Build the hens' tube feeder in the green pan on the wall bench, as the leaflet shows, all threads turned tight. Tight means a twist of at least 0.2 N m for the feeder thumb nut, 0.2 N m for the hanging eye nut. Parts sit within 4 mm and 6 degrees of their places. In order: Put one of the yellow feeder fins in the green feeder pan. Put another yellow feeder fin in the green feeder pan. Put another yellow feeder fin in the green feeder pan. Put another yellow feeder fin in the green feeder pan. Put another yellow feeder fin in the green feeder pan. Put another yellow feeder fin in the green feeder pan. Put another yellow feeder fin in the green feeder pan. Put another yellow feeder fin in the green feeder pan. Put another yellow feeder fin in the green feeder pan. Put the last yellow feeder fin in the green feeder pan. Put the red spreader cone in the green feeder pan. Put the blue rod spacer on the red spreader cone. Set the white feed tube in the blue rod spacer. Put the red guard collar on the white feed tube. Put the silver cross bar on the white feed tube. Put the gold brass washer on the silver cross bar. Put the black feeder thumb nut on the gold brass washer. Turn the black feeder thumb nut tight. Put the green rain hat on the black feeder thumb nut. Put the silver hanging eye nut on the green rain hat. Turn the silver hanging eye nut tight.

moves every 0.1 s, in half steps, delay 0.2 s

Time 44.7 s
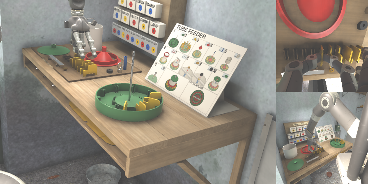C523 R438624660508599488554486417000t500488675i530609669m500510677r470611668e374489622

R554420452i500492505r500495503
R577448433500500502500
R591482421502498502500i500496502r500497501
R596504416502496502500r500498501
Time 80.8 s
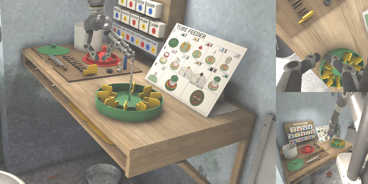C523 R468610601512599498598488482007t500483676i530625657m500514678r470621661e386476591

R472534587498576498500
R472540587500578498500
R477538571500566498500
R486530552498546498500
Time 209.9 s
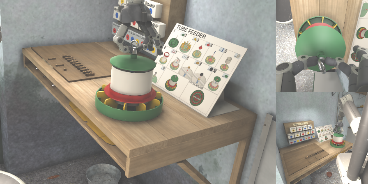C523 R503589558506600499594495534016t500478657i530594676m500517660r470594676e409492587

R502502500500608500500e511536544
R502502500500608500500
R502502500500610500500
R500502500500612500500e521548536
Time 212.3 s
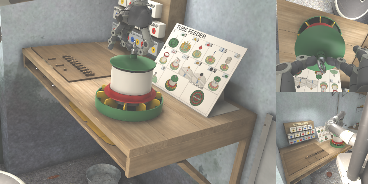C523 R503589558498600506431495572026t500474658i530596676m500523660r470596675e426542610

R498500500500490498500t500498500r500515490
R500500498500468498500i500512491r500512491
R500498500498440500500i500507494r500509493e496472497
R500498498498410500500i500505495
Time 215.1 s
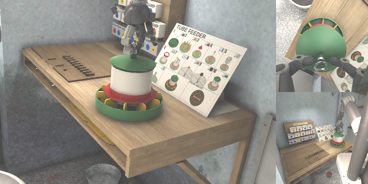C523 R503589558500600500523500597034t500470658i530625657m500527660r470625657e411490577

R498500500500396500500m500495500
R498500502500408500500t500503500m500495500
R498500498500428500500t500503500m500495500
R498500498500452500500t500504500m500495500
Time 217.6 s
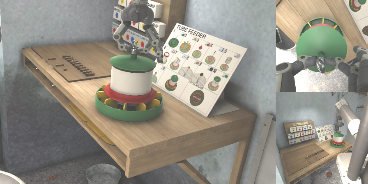C523 R504589557500600500594500466016t500477657i530595676m500516659r470598675e414500593

R500500500500616500500r500499500
R498500500500614500500
R498500500500614500500e511544536
R498500500500614500500
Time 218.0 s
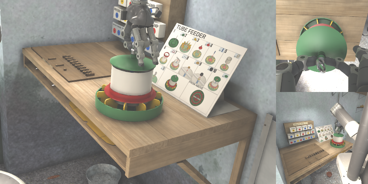C523 R503589557500600500533500406016t500477657i530595676m500516660r470595676e416508601

R500500502500616502500
R498500502500616502500e514556526
R500502502500614500500
R500502502500614500500
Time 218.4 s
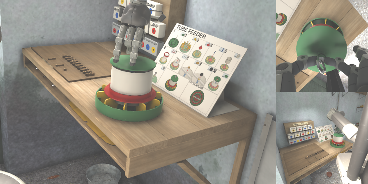C523 R503589557500600500447500415016t500477657i530595676m500517660r470595676e418519609

R500500502500614500500e516558517
R500500502500616502500
R500502502502616502500
R500502500502614500500m500487493r500499500e516560502
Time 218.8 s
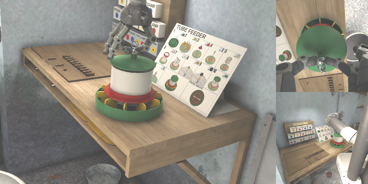C523 R503589558500600500401500488016t500478657i530595676m500517660r470595676e421532613

R500500500500596500500t500503498m500494497
R500502500500572502500t500499500m500500501r500501500
R500502500502544500500t500498500m500502500r500501500
R500500500500516500500t500497500m500503500
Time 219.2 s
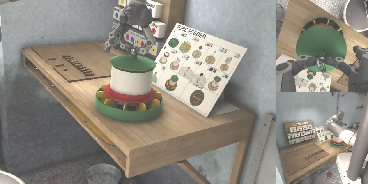C523 R503589558500600500422501563017t500477658i530595676m500517660r470594676e424543613

Rt500496500m500504499
Rt500491501i500511494m500511500r500511494
Rt500489501i500517491m500510500r500517491
Rt500495500i500517491r500520487
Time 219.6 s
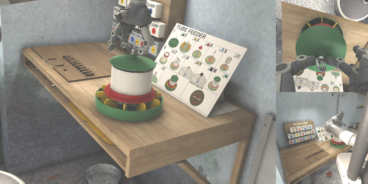C523 R503589558500600500431500572023t500474658i530595676m500520660r470596676e424544613

Ri500516490r500516489
R500500498t500502500i500514489r500512491
Ri500511491r500510493
Ri500508494
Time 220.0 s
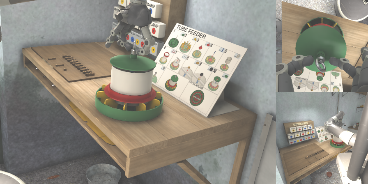C523 R503589558500600500431500572039t500467658i530615665m500529660r470617663e424543613

Rr500502498
hold
R498500498500492500500r500502498
R498500498500470500500r500504497
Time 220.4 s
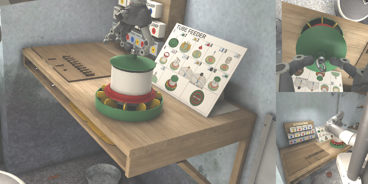C523 R503589558500600500431500572038t500468658i530624657m500529660r470623659e424543613

R498500500500444500500
R498500498500414500500r500502498e490462500
R500498498500394500500r500501499
R500498498500388500500
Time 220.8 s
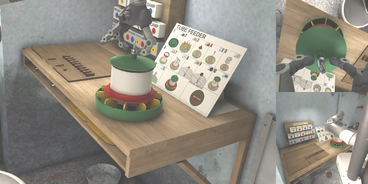C523 R503590558500600500411500546038t500468658i530624657m500530660r470624657e423537613

R500498498500384500500
R500500498500384500500e488448486
R500500498500386500500
R500500498498388500500
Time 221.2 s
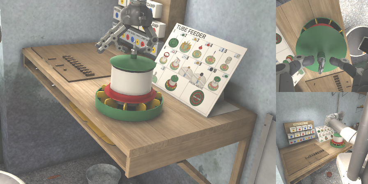C523 R503589557500600501408500460038t500468658i530624657m500530660r470625657e420524610

R502498498500386498500
R502498498500386498500e488452474
R502498498500386500500
R502500500500386500500
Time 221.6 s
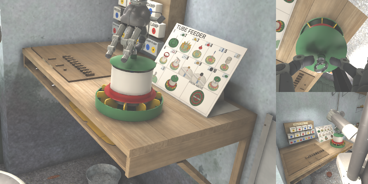C523 R503590557500600501474501403038t500468658i530624657m500530660r470625657e417512604

R502498500500386500500e489460468
R500498500500386500500
R502500502500388500500
R502500502500390498500e491470468
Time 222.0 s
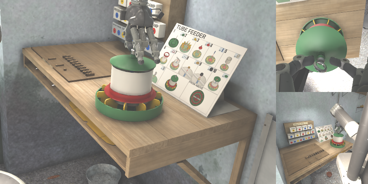C523 R503590557499600500560500420038t500468658i530624657m500530660r470625657e415503596

R500498502500392498500
R500498502500392500500
R500500502500392500500
R500500500500392500500e494482471
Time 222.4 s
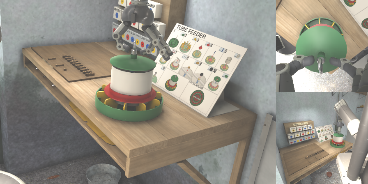C523 R504589558500600500600500493038t500468658i530624657m500530660r470625657e413496588

R498500502500390500500
R498500502500390500500
R498500500500392500500t500503500m500497500
R498498500500394500500t500505500m500495500e494488473
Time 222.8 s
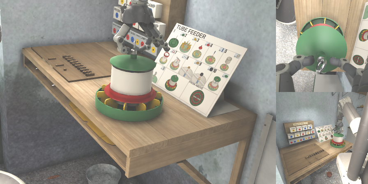C523 R503590558500600500570500571038t500468658i530624657m500530660r470625657e412492581

R498498502500396500500m500495500
R498500502500396500500t500504500m500495500
R498500498500396500500t500503500m500495500
R498500498500406500500t500503500m500495500
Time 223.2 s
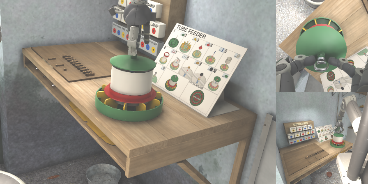C523 R503589558500600500495500600029t500472658i530624657m500525660r470625657e411489574

R498500500500426500500t500503500m500495500e498496484
R498500500500450500500t500504500m500495500
R500500500500478500500t500504499m500495500
R500500500t500500499m500499499
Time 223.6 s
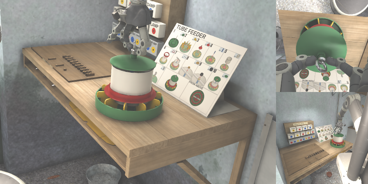C523 R503589558500600500435500576021t500475659i530624657m500520660r470625657e410488569

R500500502500500500500t500502498i500498502m500495497r500497502
Rt500505497i500494505m500489494r500493506
R500500500500512500500t500508495i500493506m500486492r500493506
R500500500500536500500t500508496i500492506m500487493r500492506
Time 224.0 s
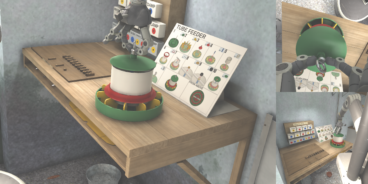C523 R503589558500600500431500572018t500476658i530623659m500518660r470622659e410488569

R502498500500562500500t500509496i500492506m500486493r500492506
R502498500500586500500i500492506r500492506
R502498500500600500500i500492505r500492505e503510531
R502500500500604500500i500492505r500492505
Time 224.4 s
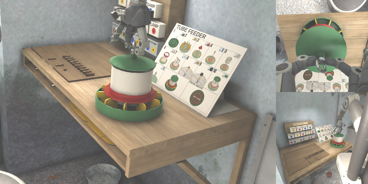C523 R503590558500600500469500595016t500477657i530613666m500517659r470613666e410489572

R502500500500604500500i500492505r500492505
R502500498500606500500i500492505r500492505e505514533
R502500498500608500500i500492504r500492505
R502498498500608500500
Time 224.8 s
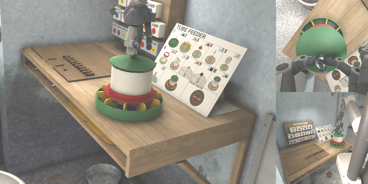C523 R503590558500600500549500587016t500477657i530604672m500517659r470604672e411492580

R502500498500610500500e507518535
R503500496500610500500i500496502r500498501
R502500498500610500500
R501500496500608500500e506526537
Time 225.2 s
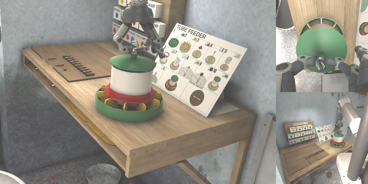C523 R504590558500600500598500520016t500477658i530598675m500517659r470598675e413495587

R501500496500610500500
R500500498500610500500
R499500496500612500500e509532536
R498500498500614500500
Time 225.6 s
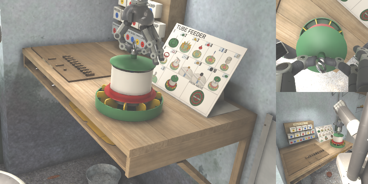C523 R504590557500600500579500439016t500477658i530595676m500516659r470598676e414501595

R498500498500616500500
R498500498500614500500e513546534
R498500498500614500500
R498500500500616500500
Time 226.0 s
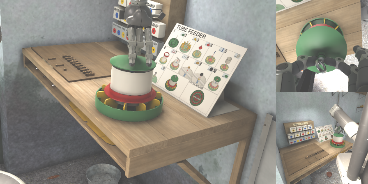C523 R503590557500600500503500400016t500477658i530595676m500516660r470598676e416510603

R498500500500614500500e514552528
R498500500500614500500
R498500500500616500500
R498500500502616500500e516560515
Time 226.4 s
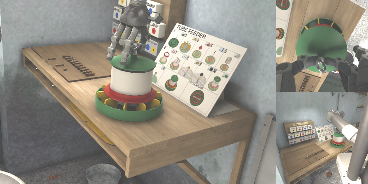C523 R503590557501600500423500436016t500477658i530595676m500517660r470598676e419521610

R500500500502614502500
R500500502500614502500
R500500502500614500500t500508496r500499500
R500500500502600500500t500504498m500493497e514556500
